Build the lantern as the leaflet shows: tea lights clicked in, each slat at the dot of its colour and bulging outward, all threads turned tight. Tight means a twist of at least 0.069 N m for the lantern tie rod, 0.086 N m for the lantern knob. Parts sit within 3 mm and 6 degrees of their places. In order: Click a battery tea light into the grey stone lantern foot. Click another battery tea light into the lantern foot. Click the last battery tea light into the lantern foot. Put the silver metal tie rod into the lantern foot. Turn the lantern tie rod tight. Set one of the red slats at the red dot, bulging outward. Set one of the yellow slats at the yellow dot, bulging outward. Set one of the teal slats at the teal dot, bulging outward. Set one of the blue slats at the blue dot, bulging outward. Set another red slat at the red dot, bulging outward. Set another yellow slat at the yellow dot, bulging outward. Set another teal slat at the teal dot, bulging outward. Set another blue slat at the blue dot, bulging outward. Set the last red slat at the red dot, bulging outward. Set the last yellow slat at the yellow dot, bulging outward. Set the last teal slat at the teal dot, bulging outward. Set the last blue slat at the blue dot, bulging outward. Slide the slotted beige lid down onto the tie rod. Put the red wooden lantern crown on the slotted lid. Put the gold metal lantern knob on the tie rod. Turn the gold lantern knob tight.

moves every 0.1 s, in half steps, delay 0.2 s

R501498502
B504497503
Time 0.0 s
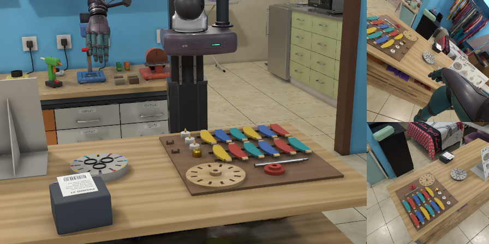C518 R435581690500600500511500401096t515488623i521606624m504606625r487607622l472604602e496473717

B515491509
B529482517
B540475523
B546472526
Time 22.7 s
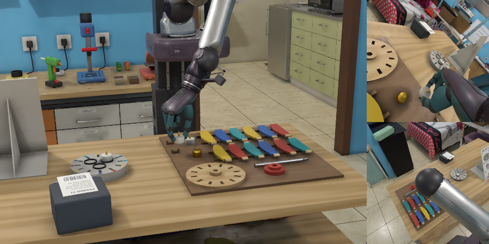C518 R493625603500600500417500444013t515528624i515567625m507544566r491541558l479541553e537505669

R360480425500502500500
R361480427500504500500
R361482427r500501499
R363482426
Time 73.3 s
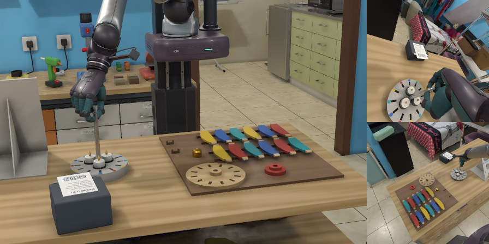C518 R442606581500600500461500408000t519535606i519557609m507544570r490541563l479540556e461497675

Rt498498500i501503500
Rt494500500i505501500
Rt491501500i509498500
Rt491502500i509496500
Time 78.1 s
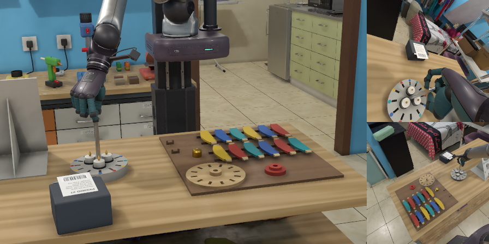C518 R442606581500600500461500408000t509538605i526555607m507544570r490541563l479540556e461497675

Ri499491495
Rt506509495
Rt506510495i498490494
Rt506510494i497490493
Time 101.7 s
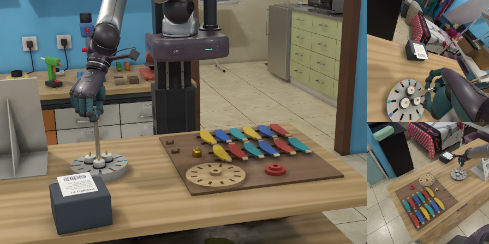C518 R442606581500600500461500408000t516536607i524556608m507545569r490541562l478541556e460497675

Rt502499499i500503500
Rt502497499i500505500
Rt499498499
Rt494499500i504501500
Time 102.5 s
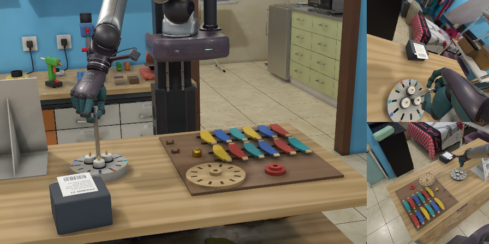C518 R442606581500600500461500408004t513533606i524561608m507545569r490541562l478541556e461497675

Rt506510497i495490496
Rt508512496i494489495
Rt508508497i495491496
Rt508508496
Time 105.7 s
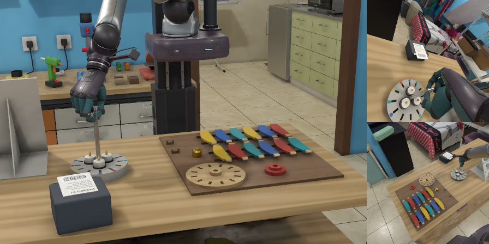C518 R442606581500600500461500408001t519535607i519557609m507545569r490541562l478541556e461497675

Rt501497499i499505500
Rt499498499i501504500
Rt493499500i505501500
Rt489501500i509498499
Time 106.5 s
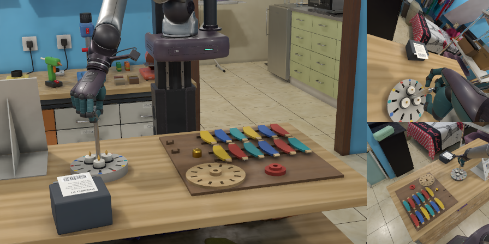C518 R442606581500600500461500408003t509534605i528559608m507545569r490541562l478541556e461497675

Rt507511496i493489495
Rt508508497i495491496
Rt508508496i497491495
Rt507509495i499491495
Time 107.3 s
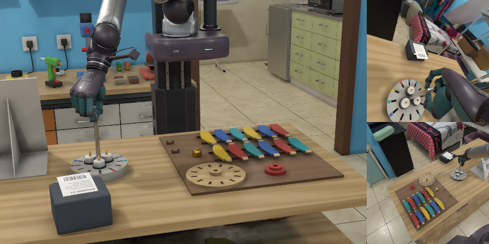C518 R442606581500600500461500408000t515536607i523557609m507545569r490541562l478541556e461497675

hold
hold
Rt501507496i502493496
Rt501501498i500500498
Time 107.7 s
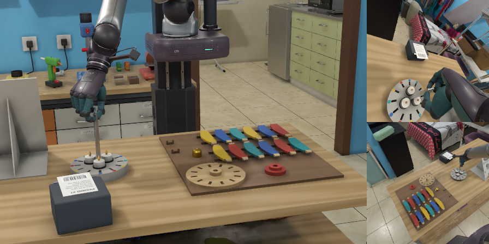C518 R442606581500600500461500408000t520535606i518557608m507545569r490541562l478541556e461497675

Rt501497499i499505500
hold
Rt500498500
Rt499499500i501501500
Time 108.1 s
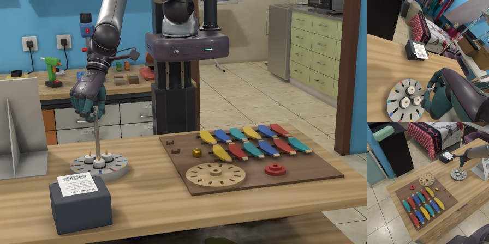C518 R442606581500600500461500408002t520534605i518559608m507545569r490541562l478541556e460497675

Rt498500500
Rt501500500i499500500
Rt499499501i499501500m500499503r500500502l500500501
Rt498498501m499499505r500499503l500500502
hold
Rt499505501i501494500r500500502l501499503
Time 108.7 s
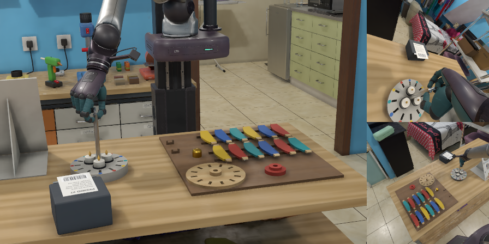C518 R442606581500600500461500408006t520532606i518563608m507544571r490541563l478541556e461497675

Rt500505500m500500501
Rt500504500
Rt500497499i500499499
Rt500501498i500496497m500500499l500500499
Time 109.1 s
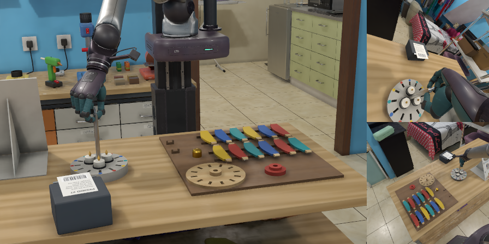C518 R442606581500600500461500408003t518533606i518559608m506543574r491540566l479540560e461497675

Rt500505497i501493496m500500497r500500497l500500497
Rt501509496i502491495
Rm500500497
Rt501508496i502491495m500500497r499500497l501501498
Rm500500497l501501498
Rm500500497r500500497l501501498
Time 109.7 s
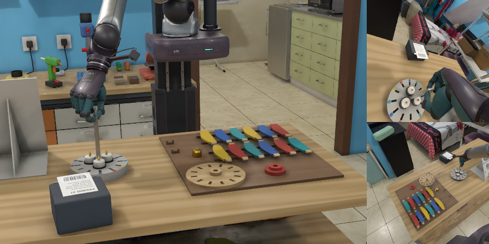C518 R442606581500600500461500408000t518535605i519557607m506543571r491540563l479540557e461497675

Rm500500497r500501497l500500498
hold
Rm500500497r500501497l500500498
hold
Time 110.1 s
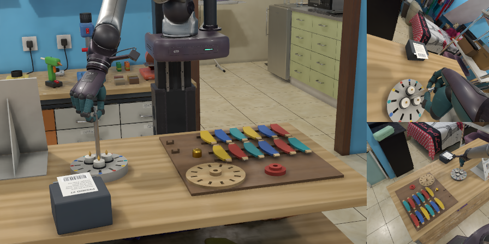C518 R442606581500600500461500408000t518535606i519557608m506543567r490541559l479541554e461497675

hold
Rm500501498r499501499l500501498
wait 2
Rm500501500r500501499
hold
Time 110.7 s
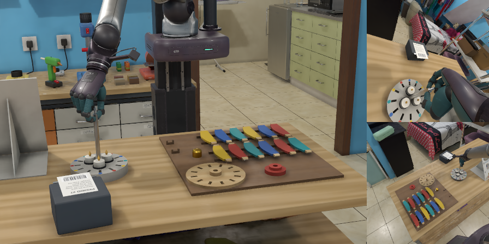C518 R442606581500600500461500408001t518535606i519557608m506544563r490542557l478542551e461497675

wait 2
Rt501505497i501496497m500500501r500500501l500500501
Rt500498500i500504500m500500502r500499502l500499502
Rt499498500i501505500m500499503r500499503
Rt496498500i504503500l501499502
Rt492500500i507500500m500500502r500500502
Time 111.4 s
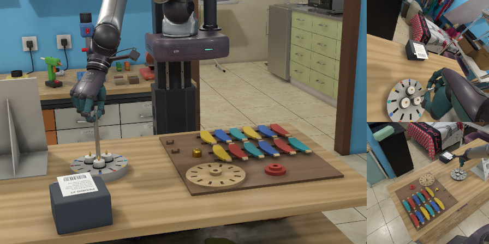C518 R442606581500600500461500408002t518535605i520558607m506545564r490542557l478541552e461497675

Rt491502500i508497500m500500502l501500502
Rt494503500i505496500r500500502
Rt500506499i500494499m500500502
Rt506509497i495490496
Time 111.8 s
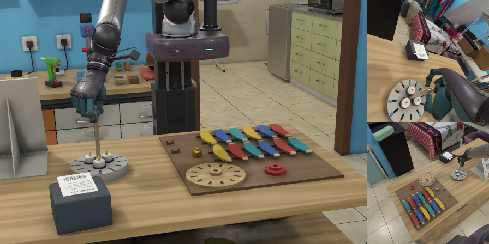C518 R442606581500600500461500408003t509534605i528560608m506544567r490542560l479540554e461497675

Rt508511496i493488495
Rt508508497i495491496l500500501
hold
Rt508508495i494492494m500500501r500500501
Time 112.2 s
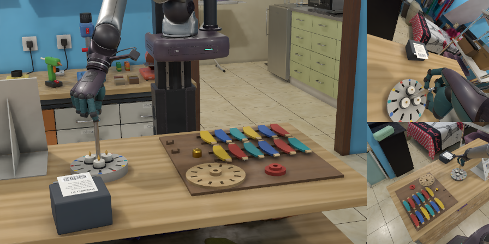C518 R442606581500600500461500408000t510538606i527555608m506544569r490542561l479541555e460497675

Rt508509495
Rt508509494
Rt507510494
Rt506511494i499490494
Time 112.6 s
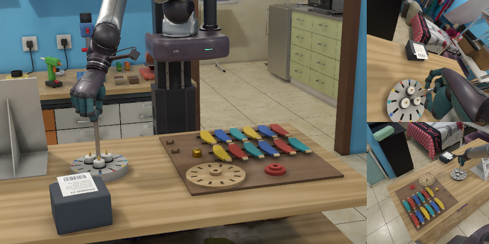C518 R442606581500600500461500408000t515536607i522557609m506544569r490542562l478540556e460497675

hold
Rt504512494
Rt501499499i500501499
Rt502498499i500504499
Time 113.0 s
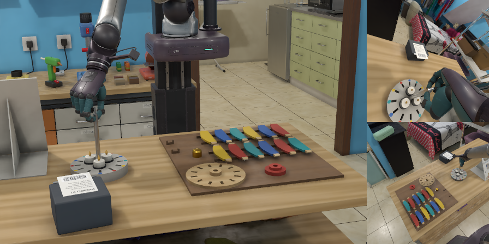C518 R442606581500600500461500408001t519535606i518557608m506544570r490542562l478540556e460497675

Rt501497499i500505499
Rt498499500i502503500
Rt492500500i506500500
Rt489501500i509497500
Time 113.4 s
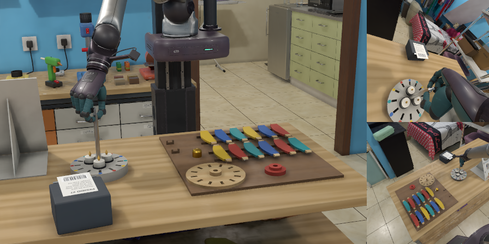C518 R442606581500600500461500408005t521533605i518561607m506544570r490542562l478540556e461497675

Rt490502500i508496500
Rt496504500i503495500
Rt502508499i497492498
Rt507511496i494489495
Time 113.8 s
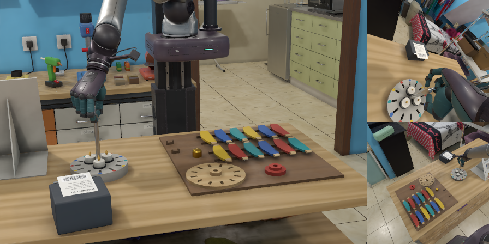C518 R442606581500600500461500408003t510534605i527559607m506544570r490542562l478540556e461497675

Rt509508497
Ri495492495
Rt508508496
Rt507509495i494491494
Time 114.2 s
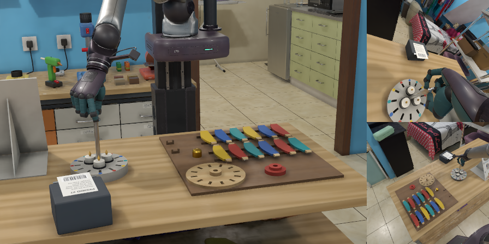C518 R442606581500600500461500408000t511538606i527555607m506544570r490542562l478540556e461497675

Rt507509494
Rt507510494
Rt507511494i497490494
Rt506511493
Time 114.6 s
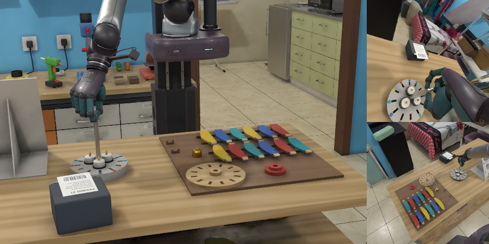C518 R442606581500600500461500408000t514536607i524556608m506544570r490542562l478540556e460497675

hold
Rt501500499i499500499
Rt501499499i500503499
Rt501498499i499505500
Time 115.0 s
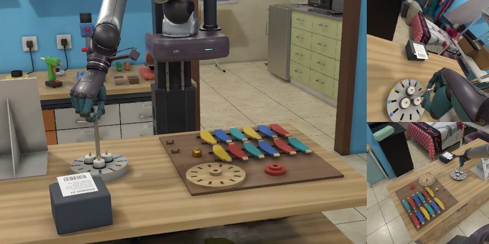C518 R442606581500600500461500408001t520535606i518557608m506544570r490542562l478540556e460497675

Rt500498499i501504500
Rt495499500i505502500
Rt490501500i509498500
Rt489502500i509496500
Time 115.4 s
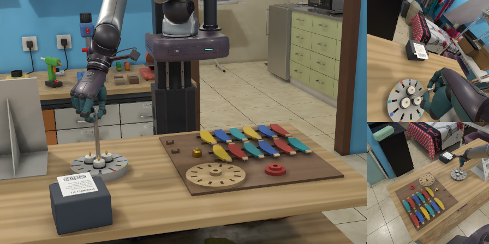C518 R442606581500600500461500408005t520533605i518562608m506544570r490542562l478540556e461497675

Rt493503500i505495500
Rt500506499i499493498
Rt506510497i495490495
Rt508512496i494489494
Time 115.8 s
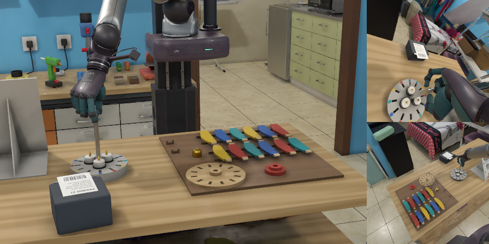C518 R442606581500600500461500408001t509535605i528558608m506544570r490542562l478540556e461497675

Rt508508497i495492495
hold
Rt508508495i494491494
Rt508509495
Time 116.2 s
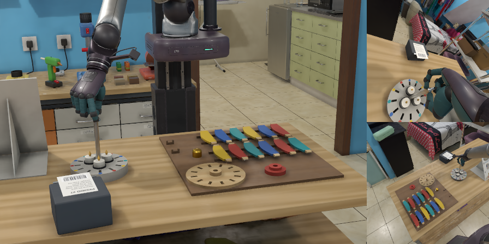C518 R442606581500600500461500408000t511538606i527555608m506544570r490542562l478540556e461497675

Rt508509494
Rt507510494i496491494
Rt507511494
hold
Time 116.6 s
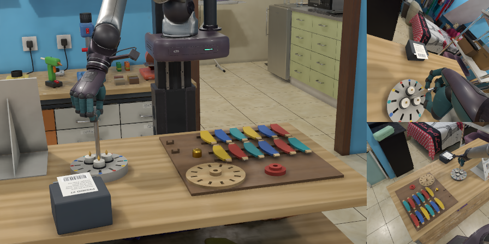C518 R442606581500600500461500408000t516536606i524556608m506544570r490542562l478540556e460497675

hold
Rt502499499i499501499
Rt502498499i499505500
Rt501497499
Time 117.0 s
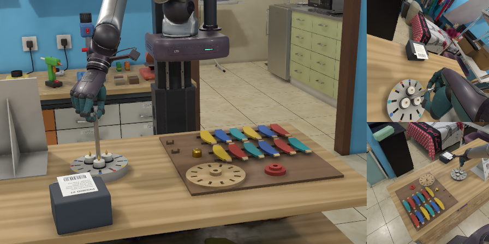C518 R442606581500600500461500408001t518535606i519557608m506544570r490542562l478540556e460497675

Rt497499500i503503500
Rt492500500i507500500
Rt489502500i510497499
Rt491503500i507496500
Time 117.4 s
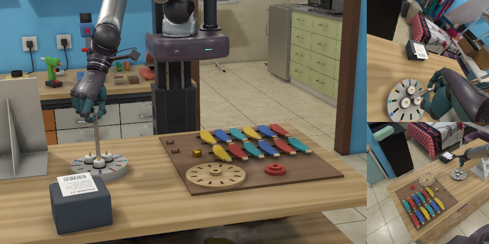C518 R442606581500600500461500408006t519533605i519562608m506544570r490542562l478540556e461497675

Rt497505500i502494499
Rt504509498i496491497
Rt508511496i494488495
Rt509508497i495491496
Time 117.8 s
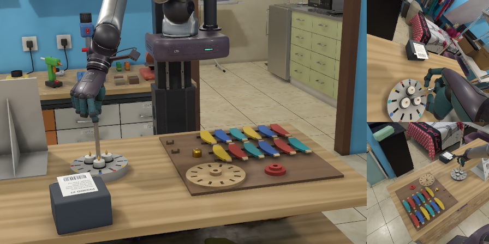C518 R442606581500600500461500408000t508536605i528558608m506544570r490542562l478540556e461497675

hold
Rt508508495i494492494
Rt509508495
Rt509509494
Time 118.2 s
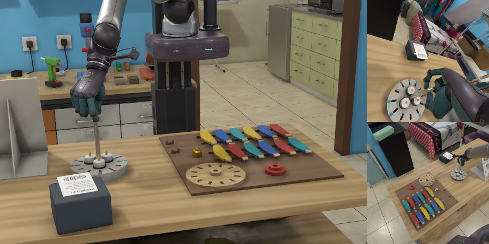C518 R442606581500600500461500408000t511538606i527555608m506544570r490542562l478540556e460497675

Rt510510494
Ri499490494
hold
Rt509511493
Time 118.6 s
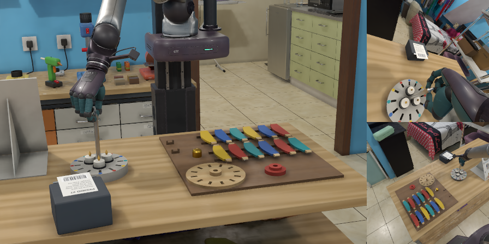C518 R442606581500600500461500408000t513536606i521557608m506544570r490542562l478540556e460497675

Rt506509494i500491494
Rt506504497i500497497
Rt506498498i499504499
Rt506496499i499506500
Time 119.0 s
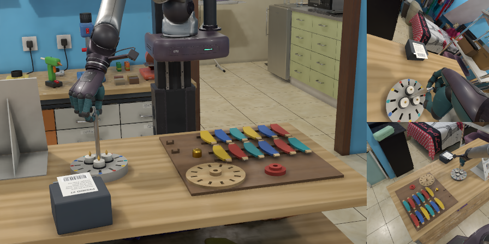C518 R441606581500600500461500408000t515536606i519557608m506544570r490542562l478540556e460497675

Rt503497500
Rt500499500i500502500
R499498503t498500500i501500500
Ri502500500
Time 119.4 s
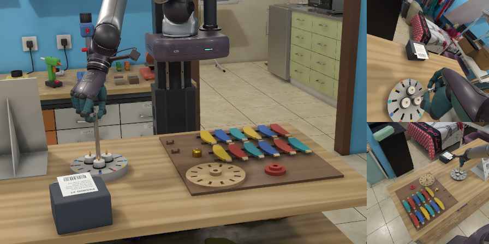C518 R443606581500600500461500408005t520533605i518562608m506544570r490542562l478540556e461497675

Rt500499500i499500500m500500501
Rt499498501i499501500m500499504r500500502l500500502
Rm500499505
Rt499504501i500496500r500499504l501499503
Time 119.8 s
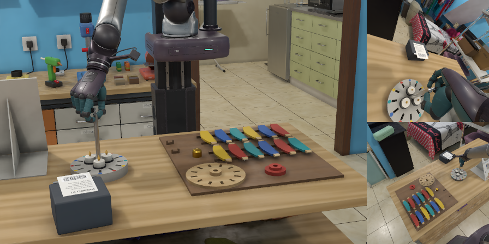C518 R442606581500600500461500408006t519532605i518562607m506544570r490542562l478540556e461497675

Rm500500501
Ri500495500r500499502
Rt500498500i501495500
Rt500500499i501498499
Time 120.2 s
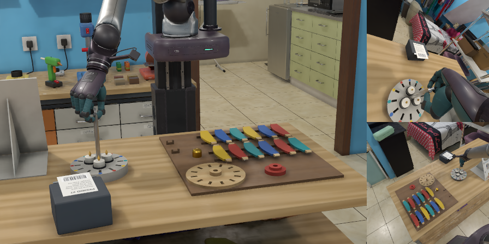C518 R442606581500600500461500408002t518534606i518560608m506543574r490541566l479539559e461497675

Rt501509495i502491494m500500498r500500498l500500499
Rt502517490i503485489m500500497r500500497l500500497
Rt502519489i503483489m500500497
R502498503500502500500i503482488m500500497r500500497l501500497
R502498503500514500500t502518490i503483489m500500497r500500497
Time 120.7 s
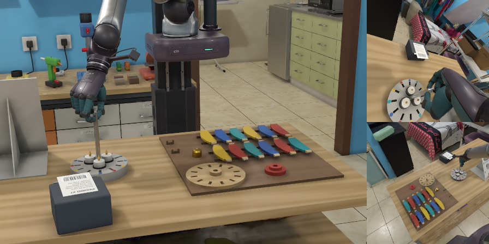C518 R442606581500600500461500408000t518535605i519558607m506543572r490540564l479539557e461497675

R502498503500530500500t502516491i503484490m500500497l501501498
R502498503500542500500m500500497r500500497l500500498
R502498503500548500500m500500497l500500498
R500498504500550500500t504518489i504482488m500500497r500501497l500500498
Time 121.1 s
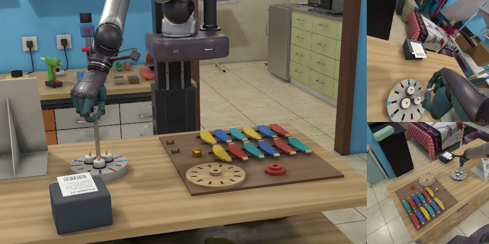C518 R442606581501600500453500412000t517536606i519558608m506543568r490540561l479540555e464496673

R500498504500550500500t505519489m500500497l500501498
R500498504501552502500m500501498r500501498
R502498503501552502500m500501498l500501499e552516474
R502498503501552502500m500501499r499501499l500501499
